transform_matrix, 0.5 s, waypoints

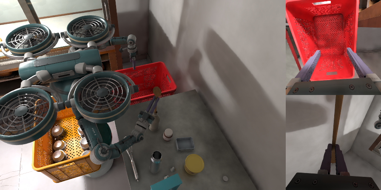R 402 -204 347, 68 64 36, -68 73 0, 10. L 397 295 161, 0 0 -100, 0 100 0, 80. Camera 146 -770 1192, 18 58 -80, 96 -29 1
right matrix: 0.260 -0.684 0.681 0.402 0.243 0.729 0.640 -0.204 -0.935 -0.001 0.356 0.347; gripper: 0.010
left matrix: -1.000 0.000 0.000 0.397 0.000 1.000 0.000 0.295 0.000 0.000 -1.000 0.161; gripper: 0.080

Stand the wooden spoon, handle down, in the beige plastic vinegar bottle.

right matrix: 0.258 -0.684 0.682 0.403 0.242 0.729 0.640 -0.203 -0.935 0.000 0.354 0.248; gripper: 0.000
